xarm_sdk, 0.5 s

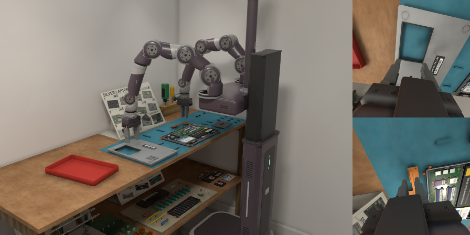R 464 -148 62, -1 0 -100, -100 1 1, 21. L 387 429 91, 1 1 -100, -1 -100 -1, 56. Base. Camera -928 1764 785, 58 -76 -30, -80 -61 0
right.set_servo_cartesian([464.3, -148.5, 61.6, 179.4, 0.0, -90.5])
right.set_gripper_position(191)
left.set_servo_cartesian([386.5, 429.2, 90.6, -179.5, -0.3, -0.9])
left.set_gripper_position(508)
base.move(0.0, 0.0, 0.0)

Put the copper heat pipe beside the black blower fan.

right.set_servo_cartesian([464.2, -148.7, 29.5, 179.4, 0.1, -90.5])
left.set_servo_cartesian([386.5, 429.3, 90.4, -179.5, -0.3, -0.9])
base.move(0.0, -0.1, 0.0)
